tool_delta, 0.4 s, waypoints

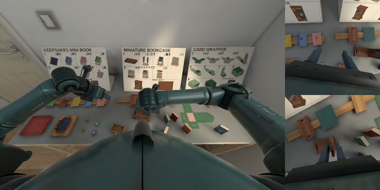R 34 449 276, 7 93 37, 98 1 -21, 21. L -211 380 315, 12 89 43, 96 1 -28, 66. Base. Head 0 50. Camera 538, 0 76 65, 100 0 0

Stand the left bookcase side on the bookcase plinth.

R520505459500500500540 B500500500
